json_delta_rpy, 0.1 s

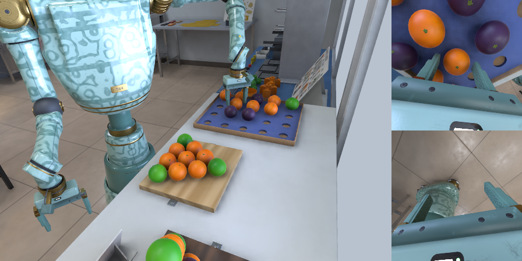R 360 -282 767, 0 0 -100, 0 -100 0, 110. L 225 469 898, -1 -1 -100, -27 -96 1, 68. Base. Camera 1024 -159 1385, -75 39 -53, 49 87 -6

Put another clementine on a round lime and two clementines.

{"left": {"position": {"x": -0.4, "y": -0.5, "z": -2.9}}}
